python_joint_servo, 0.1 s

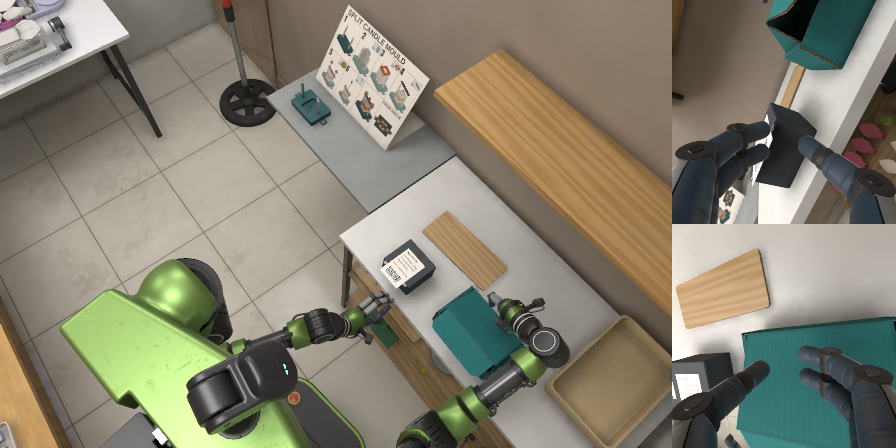R joints 11 26 88 59 -94 104, 665 -194 957, 25 28 -93, -19 -92 -33, 26, tips 0 -22 145, 12 21 147, -12 21 146. L joints -26 -22 115 4 -49 20, 494 45 877, 96 -24 -15, -21 -26 -94, 26, tips 0 22 146, 12 -21 147, -12 -21 146. Torso joints 617. Base. Camera 74 -147 2271, 32 31 -90, 70 -71 1
right.servo_j([0.196, 0.446, 1.541, 1.032, -1.634, 1.811])
right.gripper.move(0.026)
right.move_thumb(0.000, -0.022, 0.145)
right.move_index(0.012, 0.021, 0.147)
right.move_middle(-0.012, 0.021, 0.146)
left.servo_j([-0.454, -0.389, 2.008, 0.069, -0.853, 0.351])
left.gripper.move(0.026)
left.move_thumb(0.000, 0.022, 0.146)
left.move_index(0.012, -0.021, 0.147)
left.move_middle(-0.012, -0.021, 0.146)
torso.move(0.617)
base.move(0.000, 0.000, 0.000)

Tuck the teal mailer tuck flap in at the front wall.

right.servo_j([0.169, 0.390, 1.639, 0.955, -1.616, 1.708])
left.servo_j([-0.456, -0.339, 1.965, 0.415, -0.876, 0.275])
left.move_index(0.012, -0.021, 0.146)
left.move_middle(-0.012, -0.021, 0.147)
